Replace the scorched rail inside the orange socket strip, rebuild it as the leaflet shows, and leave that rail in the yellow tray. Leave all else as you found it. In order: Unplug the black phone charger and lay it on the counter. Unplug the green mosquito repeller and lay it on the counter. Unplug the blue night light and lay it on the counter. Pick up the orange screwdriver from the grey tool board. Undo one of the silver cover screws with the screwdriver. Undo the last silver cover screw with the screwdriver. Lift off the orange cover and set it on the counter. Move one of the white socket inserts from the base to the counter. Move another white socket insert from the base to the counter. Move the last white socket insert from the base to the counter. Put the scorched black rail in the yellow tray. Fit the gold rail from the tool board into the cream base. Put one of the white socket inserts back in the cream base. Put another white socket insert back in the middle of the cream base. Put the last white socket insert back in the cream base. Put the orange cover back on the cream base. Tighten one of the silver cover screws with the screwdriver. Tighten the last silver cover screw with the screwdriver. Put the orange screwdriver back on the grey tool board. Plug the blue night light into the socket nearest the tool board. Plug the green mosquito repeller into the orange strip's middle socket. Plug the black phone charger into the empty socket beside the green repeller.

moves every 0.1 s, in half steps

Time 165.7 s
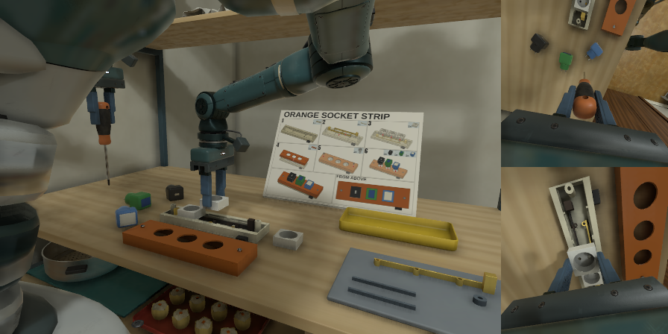C512 R480557421500600500456500410045e534482372 L413514435502600500461500408033e351457389

R572486514e542486487
R591504520e547498480
R597512523e543502481
R597518521e538506481 L500500500
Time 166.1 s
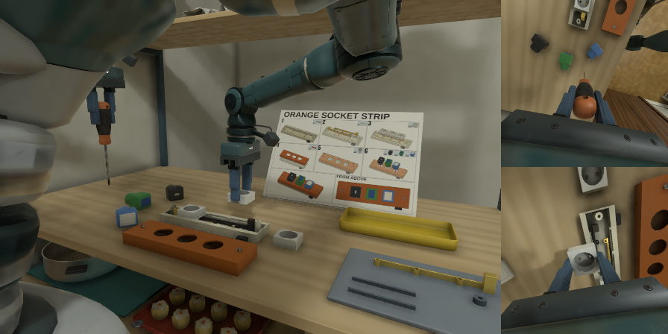C512 R498556425500600500456500410045e543481368 L413514435502600500461500408033e351457389

R597518521e534506481
R584526517
R564536513
R536546508
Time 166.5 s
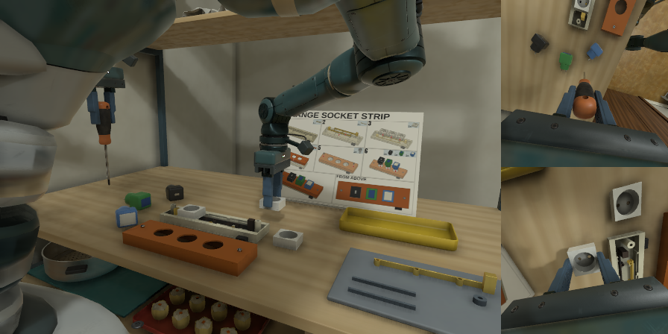C512 R515562428500600500456499410045e548483365 L413514435502600500461500408033e351457389

R514550503
R502540501
R500526500
R498512499
